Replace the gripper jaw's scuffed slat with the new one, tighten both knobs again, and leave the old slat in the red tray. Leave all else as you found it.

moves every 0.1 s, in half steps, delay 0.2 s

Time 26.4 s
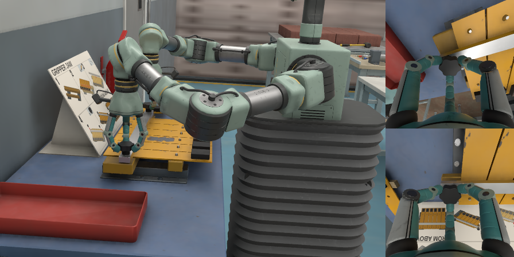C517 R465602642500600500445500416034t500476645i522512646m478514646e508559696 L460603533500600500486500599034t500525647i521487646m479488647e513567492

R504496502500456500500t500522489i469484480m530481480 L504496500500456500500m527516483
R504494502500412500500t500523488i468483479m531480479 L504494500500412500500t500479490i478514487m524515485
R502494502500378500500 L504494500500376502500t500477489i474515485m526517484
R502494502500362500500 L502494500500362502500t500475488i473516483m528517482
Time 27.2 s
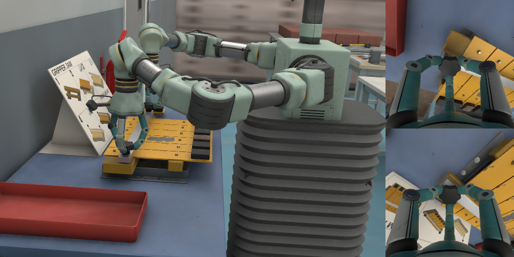C517 R465602642500600500529500404033t500477645i520513645m477512646e509554697 L461603533500600500415500553033t500525647i522488646m480488646e514561490

R504494500500356500500 L504494498498356500500t500482492i481511490m520514489
R504494500500356500500 L504494498498358500500t500480491i478513488m523515487
R506494500500356500500 L504494498498358500500t500477489i475515485m526517484
R506494500500358500500 L504494498500358502500t500475488i473517483m529518481
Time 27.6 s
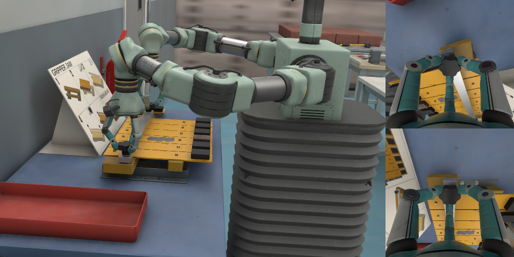C517 R465602642500600500589500455033t500476645i521512645m477512646e509548697 L460603533500600500403500475033t500525647i521487646m479488646e515554488

R506494500500358500500 L504494498500358502500
R506494500500358500500m533484479 L504494498500358502500
R506494500500358500500 L504494500500358500500
R506494502500358500500 L504494500500356500500
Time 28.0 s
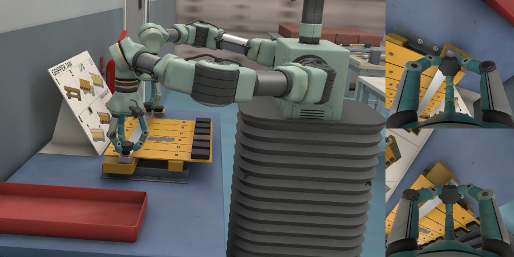C517 R465602642500600500594500533033t500476645i521512645m477512646e510544697 L460603533500600500451500413033t500525647i521487646m479488646e515548488

R506494502502358500500 L504494500500356500500
R508494502502356500500 L504494500500358500500t500476488m527518482
R506494502500356500500 L504494500498358500500
R506494502500356500500 L504494500500358500500
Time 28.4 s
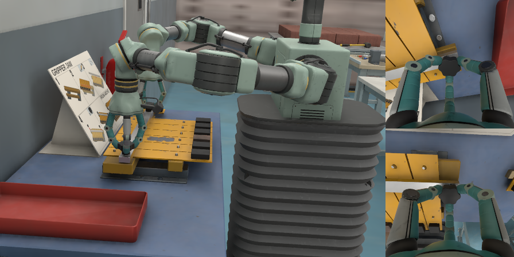C517 R465602642500600500542500591033t500476645i521511645m478512646e510540697 L460603533500600500529500404033t500524647i521487646m479487646e516542488

R506494502500358500500 L504494500500358500500
R506494504500358500500 L504494500500358500500
R506494504500358500500 L504494500500358500500
R506494504500358500500 L504494500498356500500
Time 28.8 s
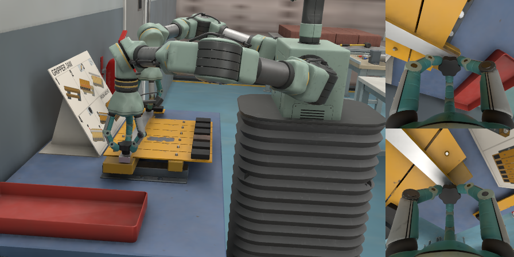C517 R465602642500600500463500593033t500476645i522511646m479513646e511536696 L460603533500600500589500454033t500524647i522487646m480487646e517536489

R506494504502358500500i468485479m530482479 L504494500498356500500
R504494504502364500500 L504494500500364500500i472516483m527519482e495474516
R504494504502402500500 L504494500500404500500
R504496504500446500500t500518492i475488486m524486486 L504494500500446500500t500481491i478512488m521515487e494508502
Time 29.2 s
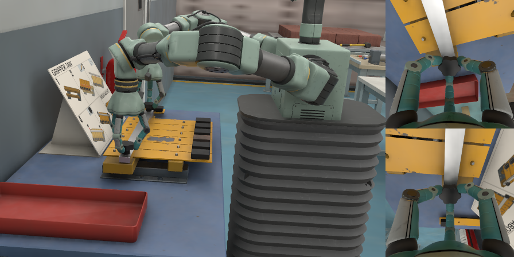C517 R465602642500600500408500538033t500476645i522511646m479513646e511534696 L460602533500600500594500533033t500525647i522488646m480487646e517530492

Rt500506497i491495496m509495496 Lt500493498i492505497m508505497
Rt500499500i501500500m500501500 Lt500501500i501500500m500499500
R504496502500502500500t500498500i501501500m498501500 L504496502500502500500t500502500i501499500m498499500
R504496502500506500500t500497500i502501500m498501500 L504496502500506500500t500503500i502498500m497498500
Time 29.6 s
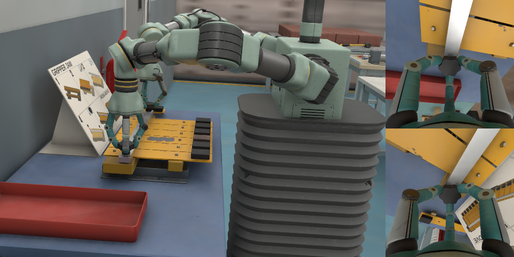C517 R465602642500600500400500505035t500476645i523512646m478514646e511532695 L460602533500600500579500562034t500526647i523488646m479487646e517529492

R504496502500510500500t500496500i502501500m497501500 L504496502500510500500t500503500i502498500m496498500
R502498502500516500500t500493501i506504500m494503500 L502496502500518500500t500507500i507496500m492496500
R502498502500532500500t500494501i505504500 L502498502500534500500
R502498500500554500500t500495501m495502500e494516498 L502498502500554500500i504498500m495498500
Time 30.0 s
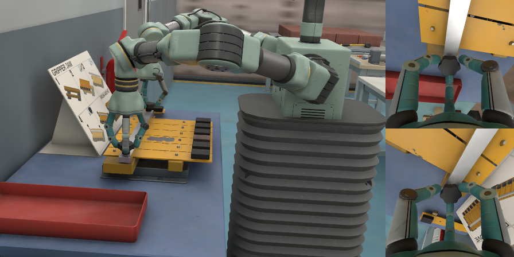C517 R466601642500600500400500509042t500471645i526514646m476515646e512532695 L461602533500600500580500559042t500530647i526485647m476485647e517529492

R502498500500588500500i501502500 L502498500500586500500
R502498500500616500500 L504498500500614500500
R502498500500634500500 L504498500500634500500
R504498500500642500500 L504498500500642500500
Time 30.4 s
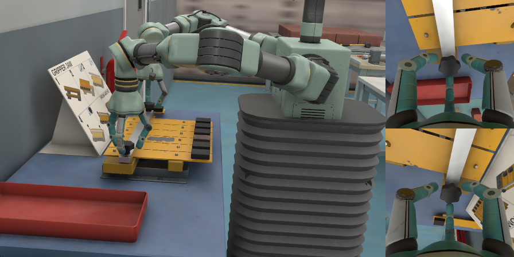C517 R466601642500600500409500541054t500466646i530517647m470517646e511533696 L461602533500600500596500529054t500535647i531483647m470482647e517532491

R504498500500644500500 L502496502500646500500
R502498502500646500500 L502496502500646500500
R502498502500646500500 L502496502500646500500
R502498502500646500500 L502498500500644500500
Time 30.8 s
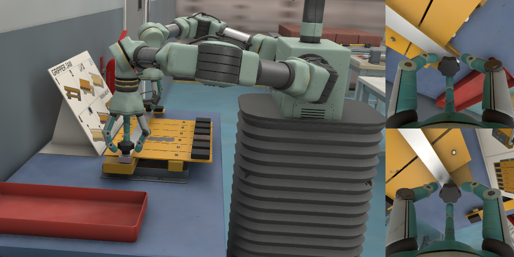C517 R466601642500600500465500594054t500465646i530518647m470518646e511536696 L461602533500600500588500452054t500535647i531483647m470482647e516538489

R504498500500644500500 L502498500500644500500
R504496500500644500500 L502498500500644500500
R504498500500644500500 L502496502500646500500
R502498502500646500500e494532500 L502496502500646500500
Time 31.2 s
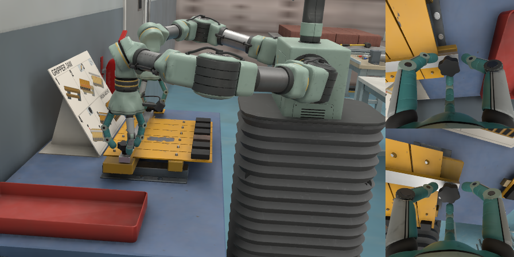C517 R465601642500600500545500589054t500465646i530518647m470518646e510539697 L461602533500600500525500403054t500535647i531483647m470482647e516544488

R502498502500646500500 L502496502500646500500
R502498502500646500500 L504498502500644500500
R502496502500646500500 L504498502500644500500
R502498500502646500500 L504498502500644500500
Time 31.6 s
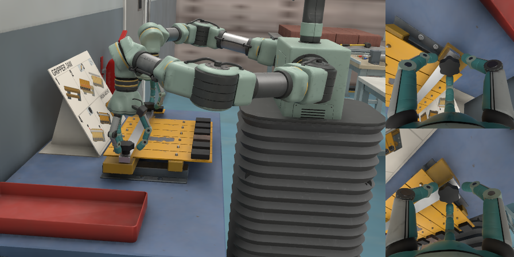C517 R466602642500600500596500528054t500465646i530518647m470518646e510543697 L461602533500600500446500416054t500535647i531483647m470482647e515550488

R502498500502646500500 L502498500500646500500
R502498500500644500500 L502498500500646500500
R502498500500644500500 L502498500500646500500
R504498502500644500500 L502496500500644500500
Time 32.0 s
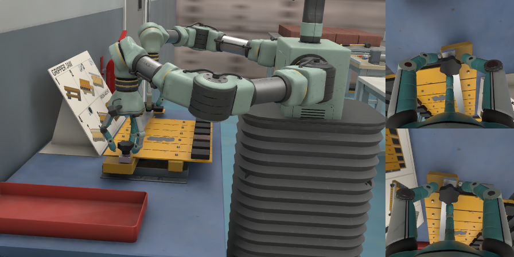C517 R465602642500600500586500448054t500465646i530518647m470518646e509547697 L461602533500600500402500482054t500535647i531483647m470482647e514556489

R504498502500646500500 L502496502500644500500
R504498500500646500500e496538492 L502496502500644500500e491532516
R502498500500646500500 L502498502500646500500
R502498500500638500500t500504500i497498500m503498500 L502498500500638500500t500495500i496502500m504502500
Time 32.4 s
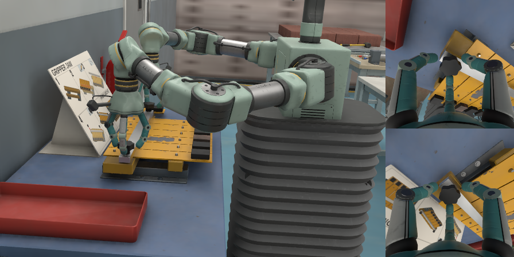C517 R466601642500600500521500402054t500465646i530518647m470518646e509551697 L461602533500600500420500560054t500535647i531483647m470482647e514562490

R502498502500604500500t500511500i490494500m509494500 L504498500500604500500t500487500i489506500m510506500
R502498500500562500500t500512500i490494500m509495500 L504498500500562500500t500487500m510506500
R502498500500526500500t500505500i491495500m509495500 L504496502500528500500t500493500i494503500m506504500
Rt500504500i500500499m499501500 Lt500500499i499500500
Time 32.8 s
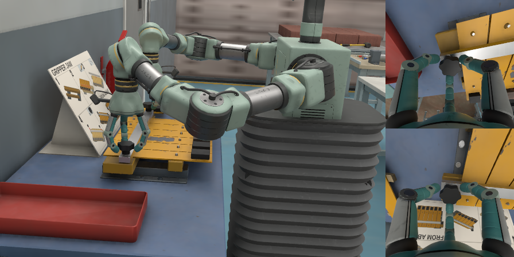C517 R466602642500600500451500413042t500472647i525515647m474514646e508556696 L461602533500600500479500598040t500528648i525486647m475486647e513567492

Rt500510496i486493494m512493495 Lt500487494i487508494m512507494
Rt500520490i473486485m524485486 Lt500478490i477514487m522513488
Rt500526486i466482478m532481479 Lt500474488i472517483m526515484
Ri468483479 Lt500474488i472517483m526516484
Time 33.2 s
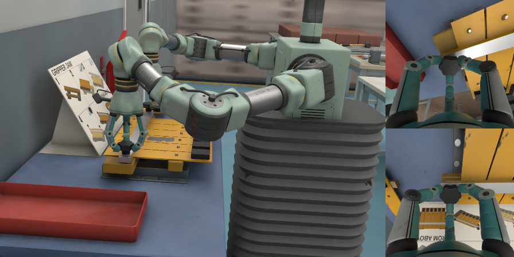C517 R465602642500600500445500416035t500477646i523512646m477514646e508557696 L461602533500600500487500599035t500526647i522487647m479488646e513568492

Ri468483479 Lm526516484
R504496500500494500500 L502496500500492500500i472517483
R504496500500456500500 L502494500500454500500
R504496500500412500500 L502494500500410500500
R502494500500378502500 L502494498498376502500
R502494500500362500500 L502494498498362502500t500476489i473517484m525516485
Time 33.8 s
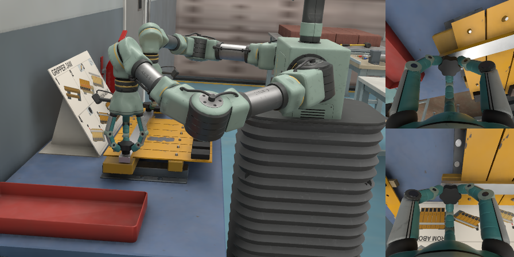C517 R466602642500600500450500413033t500478646i521513646m477513646e508557696 L461602533500600500481500598033t500524647i522487646m480487646e513567492

R504494500500358500500 L504494498500360502500
R504494500500358500500 L504494498500358500500
R504496500500358500500 L504494498500358500500
R504494500500358500500 L504494498500356500500
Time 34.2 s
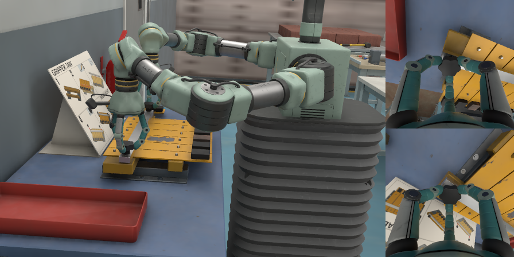C517 R465602642500600500520500402033t500477646i521513646m477512646e509552697 L461602533500600499421500561033t500525647i522487646m479488646e514561490

R506494500500358500500e498480494 L504494498500356502500
R506494500500358500500t500525486i470481479m533483479 L504496498500356502500
R506494500500358500500 L504494498500358500500
R506494500500356498500 L504494498500358500500t500477489i475517484m525515485
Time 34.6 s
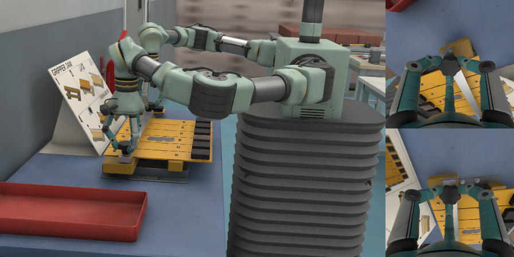C517 R465602642500600500584500446033t500477646i521513646m477512646e509547697 L460602533500600500401500485033t500525647i521487646m479488646e515554488

R506494500500356498500 L504494498500358500500
R506494500500356500500t500527485i469482478m534484478 L504494498498358500500
R508496502500358500500 L504494498500358500500
R508494502500358500500 L504494500500356500500
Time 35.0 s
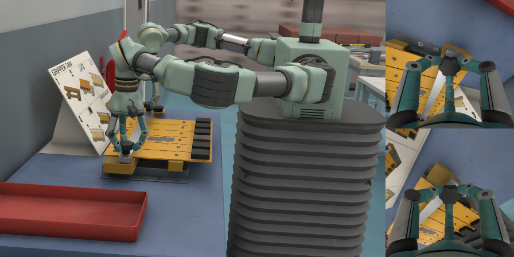C517 R465602642500600500597500524033t500477646i521512646m477511646e510543697 L460602533500600500442500418033t500525647i521487646m479488646e515548488

R508494502500358500500 L504494500500356500500
R508494502500358500500 L504494500500356500500
R506494504500358500500 L506494500500358500500
R506494504500358500500 L506494500500358500500
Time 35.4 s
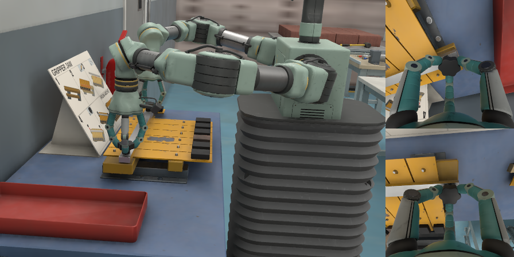C517 R465602642500600500541500591033t500477646i522511646m478512646e511538697 L460602533500600500529500404033t500524647i522487646m479487646e516541489

R506494504502358500500 L506494500500358500500
R506494504502358500500 L504494500500358500500
R506494504502358500500 L504494500500358500500
R504494504500358500500i466482477 L504494502500358500500
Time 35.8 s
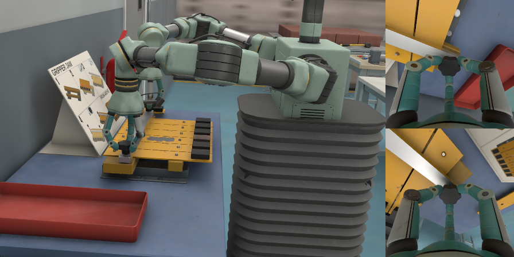C517 R465602642500600500473500596033t500477646i522511646m478512646e511536696 L460602533500600500584500446033t500524647i522487646m480487646e517536489

R504494504500358500500 L504494502498356500500t500477489i473518484m525517485
R504494504500364500500 L504494502498364500500
R504494504500402500500 L504494502500402500500e493488514
R502496504500446500500t500520490i473486485m525485485 L504496502500446500500t500482492i479514488m519513489
